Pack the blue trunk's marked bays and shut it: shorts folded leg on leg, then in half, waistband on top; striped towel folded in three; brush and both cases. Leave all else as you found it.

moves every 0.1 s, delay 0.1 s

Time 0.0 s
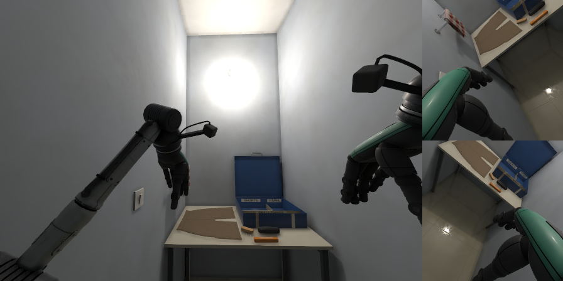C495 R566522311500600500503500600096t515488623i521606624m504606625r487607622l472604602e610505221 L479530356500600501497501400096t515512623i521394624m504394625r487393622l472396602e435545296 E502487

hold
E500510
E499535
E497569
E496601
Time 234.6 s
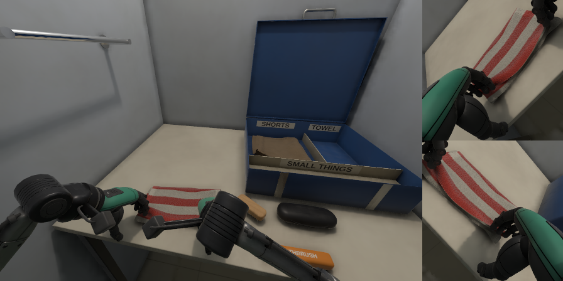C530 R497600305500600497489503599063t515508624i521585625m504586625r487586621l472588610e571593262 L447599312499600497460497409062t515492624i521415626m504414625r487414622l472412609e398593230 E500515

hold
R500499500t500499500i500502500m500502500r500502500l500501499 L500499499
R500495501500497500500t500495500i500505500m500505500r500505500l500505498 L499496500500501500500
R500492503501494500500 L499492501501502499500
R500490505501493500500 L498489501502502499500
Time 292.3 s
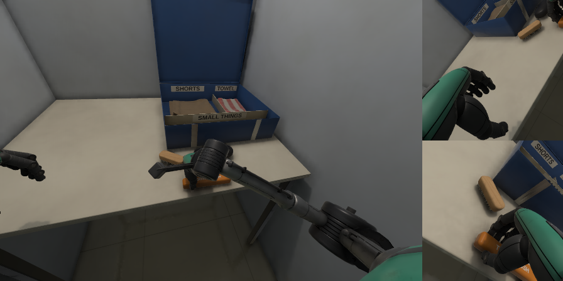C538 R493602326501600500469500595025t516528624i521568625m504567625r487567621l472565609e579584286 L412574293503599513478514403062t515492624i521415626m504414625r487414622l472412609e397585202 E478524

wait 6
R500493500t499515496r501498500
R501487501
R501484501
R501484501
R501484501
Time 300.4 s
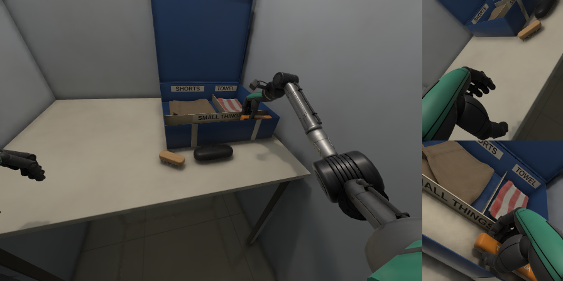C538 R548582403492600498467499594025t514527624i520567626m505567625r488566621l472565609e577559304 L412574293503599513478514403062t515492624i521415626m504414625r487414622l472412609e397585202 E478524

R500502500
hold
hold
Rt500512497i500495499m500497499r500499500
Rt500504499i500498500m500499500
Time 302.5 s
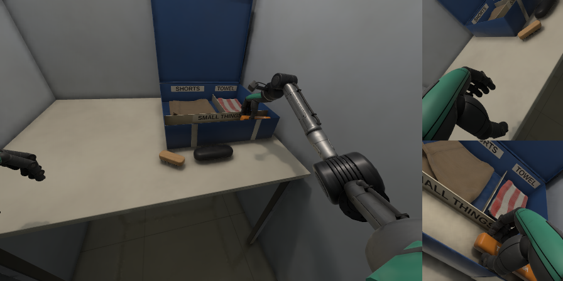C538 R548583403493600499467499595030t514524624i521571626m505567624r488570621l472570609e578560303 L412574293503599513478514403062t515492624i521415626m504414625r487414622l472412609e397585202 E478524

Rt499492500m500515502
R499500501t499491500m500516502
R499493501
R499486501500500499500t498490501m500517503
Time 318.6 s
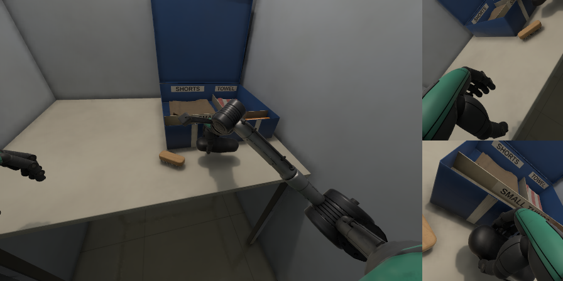C538 R505588359496600508485491598052t516514624i521581626m504581625r487582622l473580609e577579292 L412574293503599513478514403062t515492624i521415626m504414625r487414622l472412609e397585202 E478524

R503476500498498502500
R503475501498498502500
R504476505498497502500
R505475510497497503500
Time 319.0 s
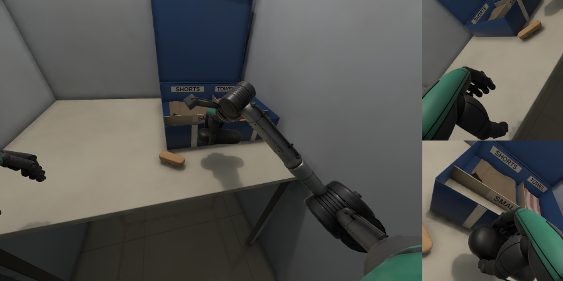C538 R506578359493600505482494598052t516514624i521581626m504581625r487582622l473580609e577575295 L412574293503599513478514403062t515492624i521415626m504414625r487414622l472412609e397585202 E478524

R506475513496498504500t498526495i500488499m500490498r501495500l500499500
R506475514497498504500
R506476513497497504500
R506477514497497504500
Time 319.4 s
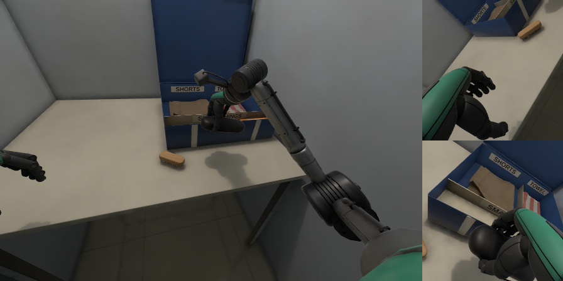C538 R508568364488599500479497598053t515513624i521581626m504581625r488582622l473580609e575571299 L412574293503599513478513403062t515492624i521415626m504414625r487414622l472412609e397585202 E478524

R505485518497498504500
R503494522497498504500
R502500524497498504500
R503500524497498504500
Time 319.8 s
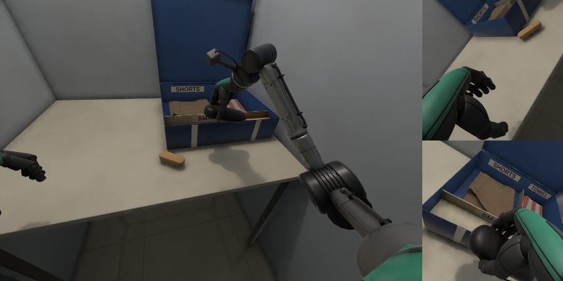C538 R509562371482598494475501597053t515513624i521581626m504581625r488582622l473580609e572566302 L412574293503599513478514403062t515492624i521415626m504414625r487414622l472412609e397585202 E478524

R503499524498498504500
R503499524498497504500
R503499524497497504500
R503499524497498504500
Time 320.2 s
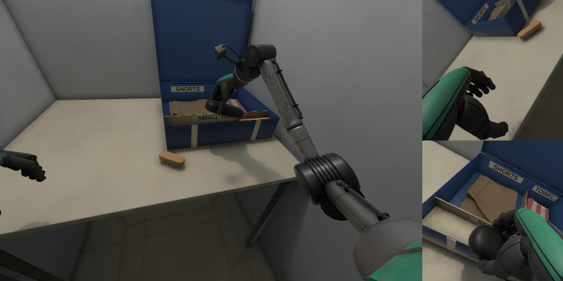C538 R510562381477597489471504596053t515513624i521580626m504581625r488582622l473580609e568562305 L412574293503599513478514403062t515492624i521415626m504414625r487414622l472412609e397585202 E478524

R503499524498498504500
R503499523498498503500
R502499514499499502500
R501499505
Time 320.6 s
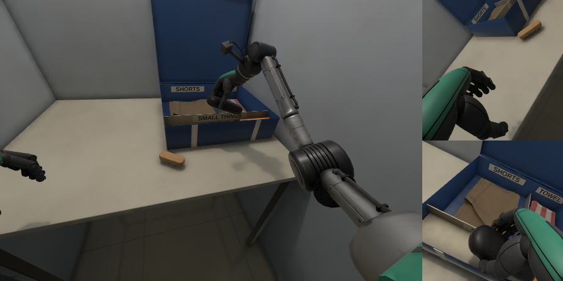C538 R511562391472595484467507594053t515513624i521580626m504581625r488582622l473580609e563556308 L412574293502599513478513403062t515492624i521415626m504414625r487414622l472412609e397585202 E478524

hold
hold
R500507500
R500514500
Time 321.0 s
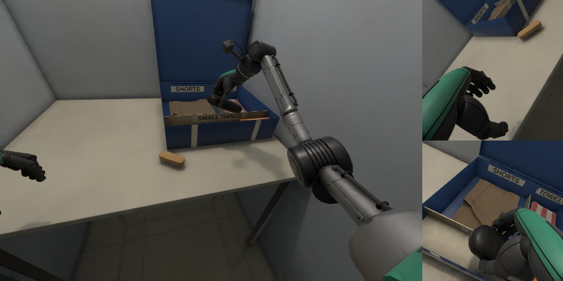C538 R511562392471594484467506594053t515513624i521580626m504581625r488582622l473580609e562555309 L412574293503599513478513403062t515492624i521415626m504414625r487414622l472412609e397585202 E478524

R500518500
R501517500500500500500t500527495l499499500
R501517500
R500516500
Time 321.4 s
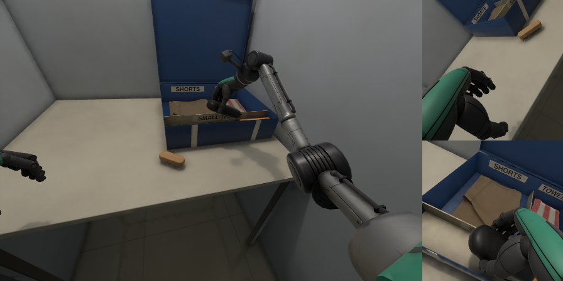C538 R512569392471594484467506594053t515513624i521580626m504581625r488582622l472580609e563558307 L412574293503599513478513403062t515492624i521415626m504414625r487414622l472412609e397585202 E478524

R500512500
R500508500
R500505500
R500505499l500498500
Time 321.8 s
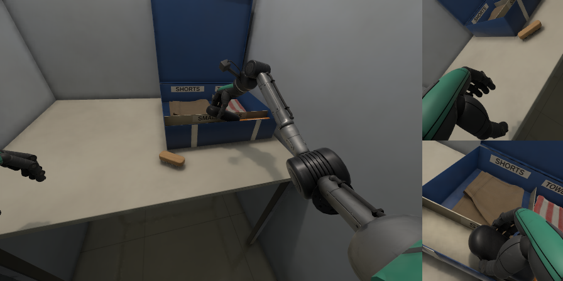C538 R512574392471594484467506594053t515513624i521580626m503581625r488582622l472580609e563561306 L412574293503599513478513403062t515492624i521415626m504414625r487414622l472412609e397585202 E478524

R500505499
R501505500
R501505500
R500505500
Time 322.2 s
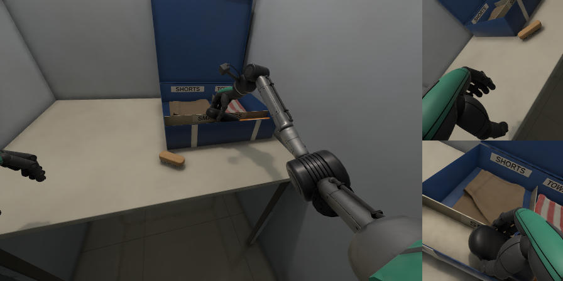C538 R512576392471594484467506594053t515513624i521580626m503581625r488582622l472579609e564562306 L412574293503599513478513403062t515492624i521415626m504414625r487414622l472412609e397585202 E478524

R500503499
hold
hold
hold
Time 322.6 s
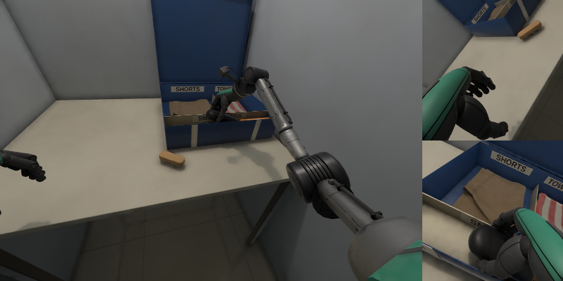C538 R512578392471594484467506594053t515513624i521580626m503581625r488581622l472579609e564563305 L412574293503599513478513403062t515492624i521415626m504414625r487414622l472412609e397585202 E478524

R500500500500500499500
R500501500
R499502500500500498500
hold
R499503500500500498500t501527495l501498500
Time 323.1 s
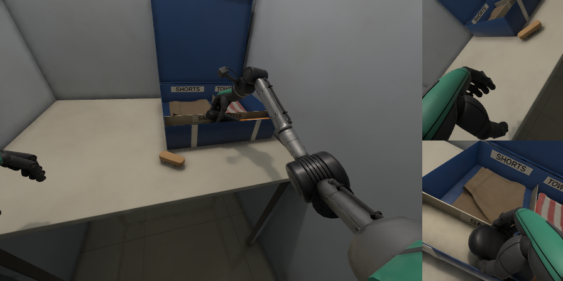C538 R512578392473595484468507594053t515513624i521580626m503581625r488581622l472579609e564563306 L412574293503599513478514403062t515492624i521415626m504414625r487414622l472412609e397585202 E478524

R499504500
hold
hold
R500501500t499514498i500494499m500495499r500498500l500499500
R500499500t499500500i500499500m500500501r500501500l500501500
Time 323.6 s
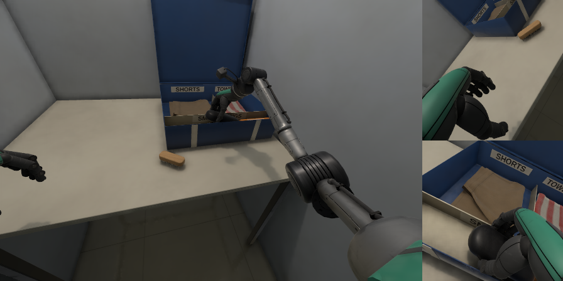C538 R511579393474595485468506594053t516513625i521580626m504581625r488581622l473578609e563563306 L412574293503599513478514403062t515492624i521415626m504414625r487414622l472412609e397585202 E478524

R500498500t500499500i500501500m500501500
Rt500499500i500502500m500502500r500502500l500502500
R501499499t500498500i500502500m500503500r500503500l500503500
R500499499t499497500i500502500m500503500r500504500l500503500
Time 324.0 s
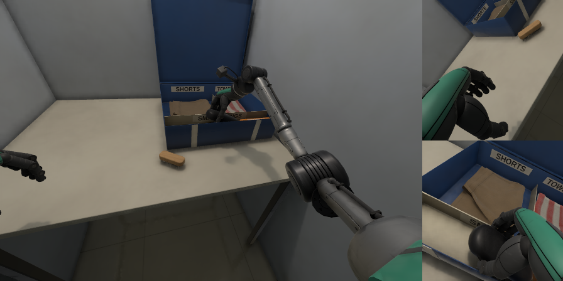C538 R512578392474595484468507594056t517512625i521583626m503582625r488582622l473580609e563562306 L412574293503599513478513403062t515492624i521415626m504414625r487414622l472412609e397585202 E478524

R500499500t499494500i500504500m500505500r500506500l500506500
R500498500t498493500m500505500r500506499
Ri500501500m501505500l501502500
Rt497493500i500499500m501505500r500507499l500501500
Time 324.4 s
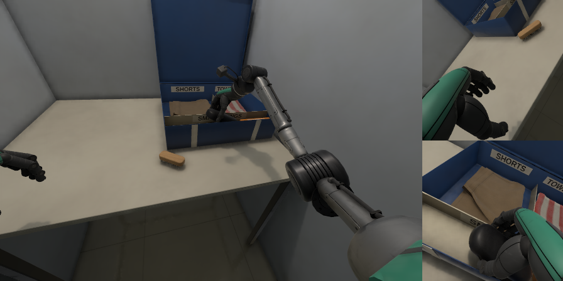C538 R512578392474595484468508594059t517512625i521587626m504585625r488584621l473586609e563562306 L412574293503599513478514403062t515492624i521415626m504414625r487414622l472412609e397585202 E478524

Rt497492499m501506500l500501500
Rt497491499r499508500l500502500
Rt497489499i500501500m501508500r499510500l500503500
R500498501503499499500t497484499i500504500m501512500r499514499l500505499
R500498501504500499500t497483499m500513500r500515499
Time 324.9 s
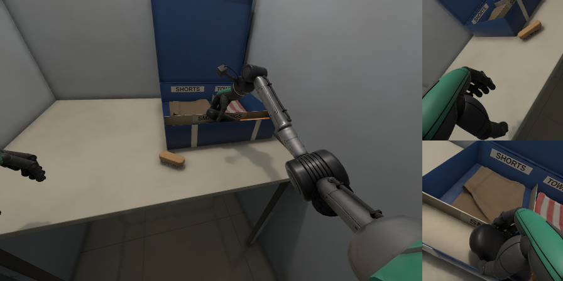C538 R512578392474595483468508594059t516512624i521586626m504585625r488584621l473589609e563562306 L412574293503599513478514403062t515492624i521415626m504414625r487414622l472412609e397585202 E478524

R500498501504500498500t497482499m500513500r500516499
R500501500503500498500t498485498m499500500r500502500
Rt498485498m500493500r500493501
R501501497r500492501
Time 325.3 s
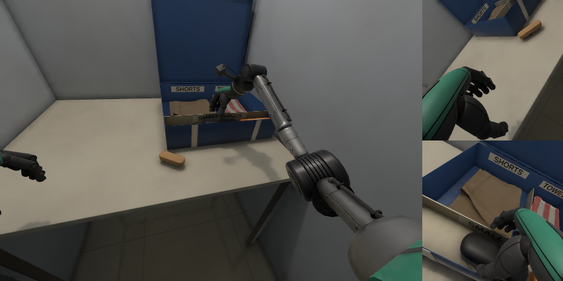C538 R511576393476596488469504595074t515504625i521590626m504598625r487599621l473593608e564562305 L412574293503599513478513403062t515492624i521415626m504414625r487414622l472412609e398585201 E478524

Rm500496500
R501501498r500498500
R501499499t501501500
Rt502509501
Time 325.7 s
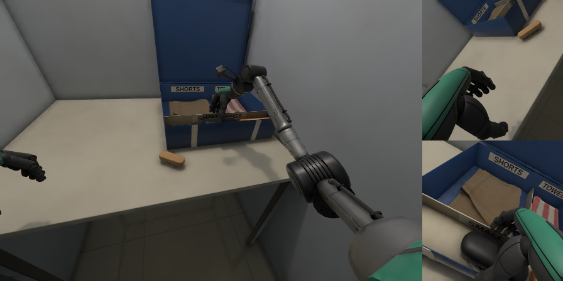C538 R511577393476596489469504595083t513493623i521590626m504591625r487591622l473593608e564563305 L412574293503599513478513403062t515492624i521415626m504414625r487414622l472412609e397585202 E478524

Rt502510501
R500500500
R500498499t500504500i500498500m500497500r500497500l500498501
R497492496501502498500t500506500i500496500m500495500r500495500l500495501
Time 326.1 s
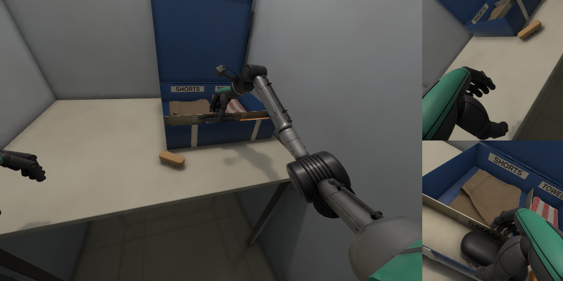C538 R511576393476597489468503595073t515502624i521590626m504591625r487591622l473593608e564563305 L412574293503599513478514403062t515492624i521415626m504414625r487414622l472412609e397585202 E478524

R494484493502504497500t500506500i500496500m500495500r500495500
R493480491503505496500t500506500i500496500m500495500r500495500l500495500
R492481489503506496500t500505500i500496500m500495500r500495500l500496500
R488489484502507496500i500499500m500499500r500497500
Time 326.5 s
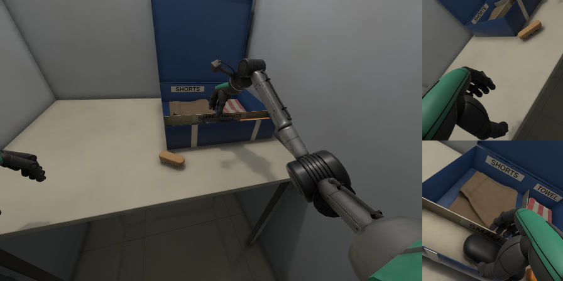C538 R510571391479598492473502596061t515509624i521585626m504585625r487585622l473586609e564562306 L412574293503599513478513403062t515492624i521415626m504414625r487414622l472412609e397585202 E478524

R484498478501508496500t501511500i500495500m500498500
R482503474500509497500t500502500i500499500m500499500e500509497
R481503473501509497500t500507500i500495500m500496500
R482503474501508497500t500496500i500501500m500499500
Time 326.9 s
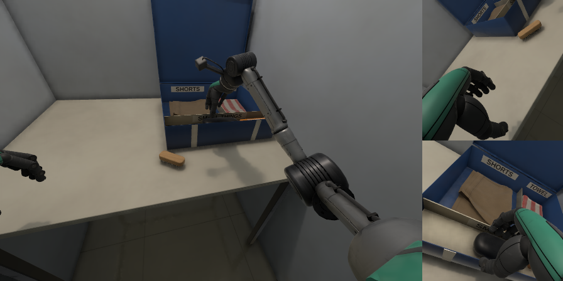C538 R504569382484599497484501599050t515517624i521581626m504582625r487582622l473584609e564565305 L412574293503599513478513403062t515492624i521415626m504414625r487414622l472412609e397585202 E478524

R481502474501508497500t500496500i500501500
R481503474500509497500
R481503474500509497500
R482503474501509496500
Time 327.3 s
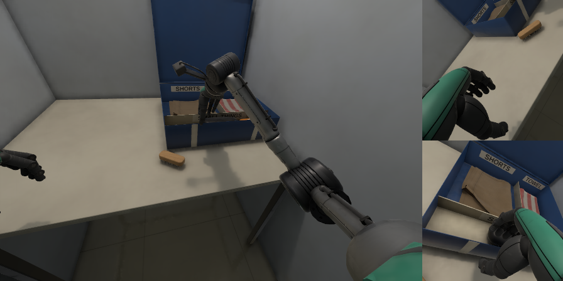C538 R496570372488599500497499600053t515513624i521581626m504581625r487582622l473584609e561568304 L412574293503599513478513403062t515492624i521415626m504414625r487414622l472412609e397585202 E478524

R482502474501508496500
R482502474501508497500
R481503475501509497500
R482511481500508497500
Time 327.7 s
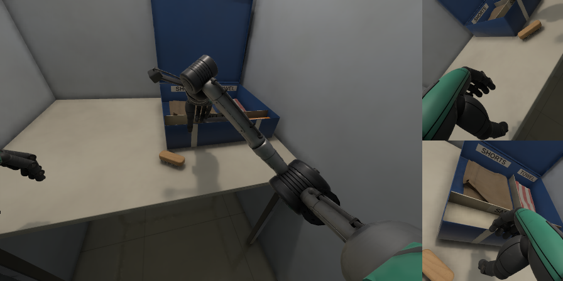C538 R489571361493600503510497599053t515513624i521581626m504581625r487582622l473584609e555570303 L412574293503599513478513403062t515492624i521415626m504414625r487414622l472412609e397585202 E478524

R483517488500507498500
R484522491500507498500
R484521492500507498500
R484521491500507498500
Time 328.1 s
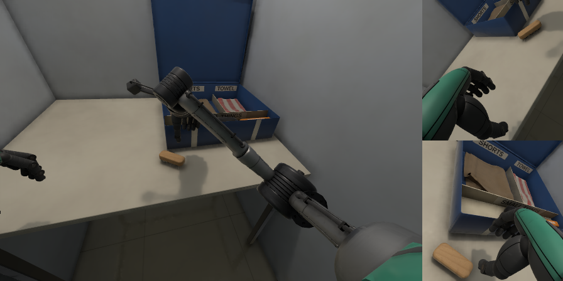C538 R482577355497600505521496598053t515513624i521581626m504581625r487582622l473584609e548572301 L412574293503599513478513403062t515492624i521415626m504414625r487414622l472412609e397585202 E478524

R484521491500507498500
R484521491500507498500e485503495
R485520492500506498500e486502496
R490512495500504499500
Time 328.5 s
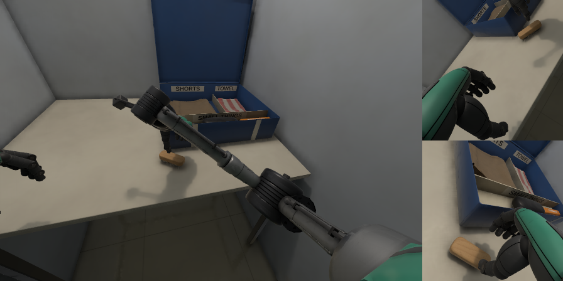C538 R475586351501600505531495595053t515513624i521581626m504581625r487582622l473584609e541574299 L412574293503599513478513403062t515492624i521415626m504414625r487414622l472412609e397585202 E478524

R496505498
hold
hold
R501504500
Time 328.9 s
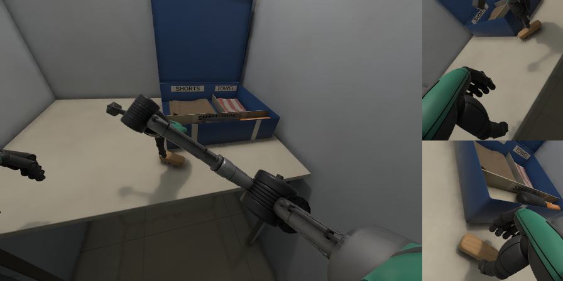C538 R473589350502600505534495594053t515513624i521581626m504581625r487582622l473584609e539574298 L412574293503599513478514403062t515492624i521415626m504414625r487414622l472412609e397585202 E478524

R500509500
R500512500
R500511500
R500512500
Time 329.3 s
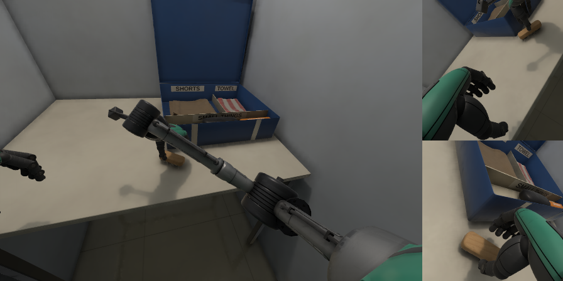C538 R473593350502600505534495594053t515513624i521581626m504581625r487582622l473584609e539576298 L412574293503599513478513403062t515492624i521415626m504414625r487414622l472412609e397585202 E478524

R500512500
R500512500
R500510500
R500506500
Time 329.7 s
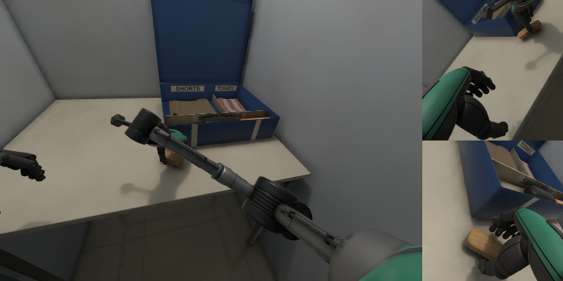C538 R473598350502600505534495594053t515513624i521581626m504581625r487582622l473584609e540578296 L412574293503599513478514403062t515492624i521415626m504414625r487414622l472412609e397585202 E478524

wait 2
Rt500503500i500497500m500497500r500497500l500497500
Rt500509500i500492500m500492500r500492500l500492500
Rt500512500i500488500m500488500r500488500l500488500
Rt500511500i500487500m500488500r500488500l500488500
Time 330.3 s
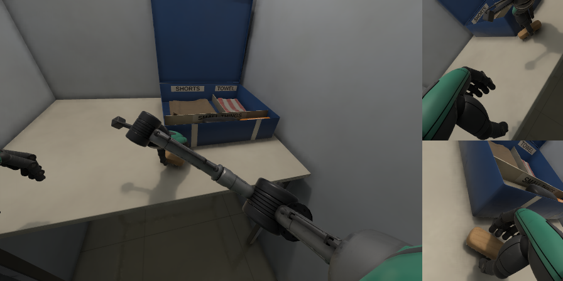C538 R473599350502600505534495594047t515516624i521578626m504577625r487579622l473580609e540578296 L412574293503599513478514403062t515492624i521415626m504414625r487414622l472412609e397585202 E478524

Rt500508500i500494500m500495500r500495500l500495500
R500500499t500502499i500498499m500500499r500494500l500495500
Rt501510498i500496499m500499499r500499500
Rt501517496i500492498m500496499r500498499
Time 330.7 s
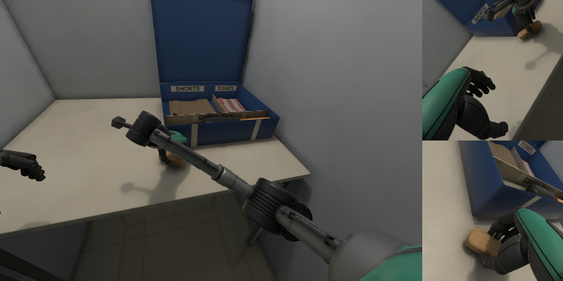C538 R473599350502600505534495594033t515522625i521570626m504570626r487569622l473569609e540578296 L412574293503599513478514403062t515492624i521415626m504414625r487414622l472412609e397585202 E478524

Rt501518495i500490497m500496498r500497499
Rt501519495i499488497m500493498r500497499l500499500
Rl500498500
Rm500494499
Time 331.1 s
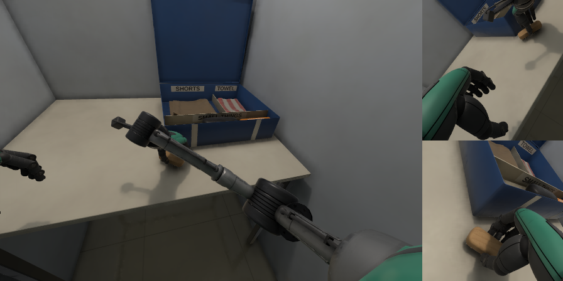C538 R473599350502600505534495594031t516524624i521570625m504569625r487569622l473566609e540578296 L412574293503599513478513403062t515492624i521415626m504414625r487414622l472412609e397585202 E478524

Rt500519495
hold
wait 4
R501494501501499500500
R502488501501497500500
